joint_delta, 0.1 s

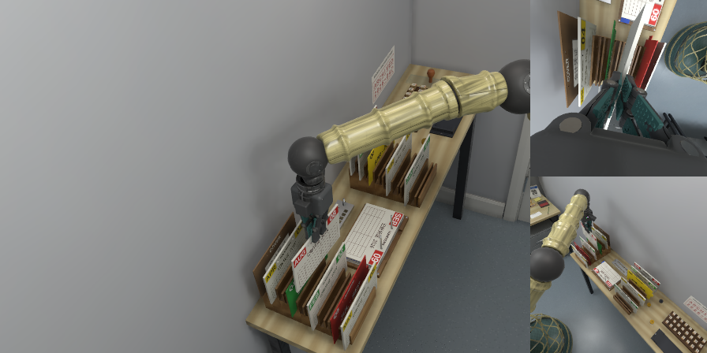R joints 131 7 55 69 -40 -81 -39, 828 91 294, 0 7 -100, -100 8 0, 4. Torso joints 458. Base. Camera 367 791 1317, 46 -55 -70, -85 -49 -17

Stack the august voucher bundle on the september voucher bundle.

R531580505569546579590496
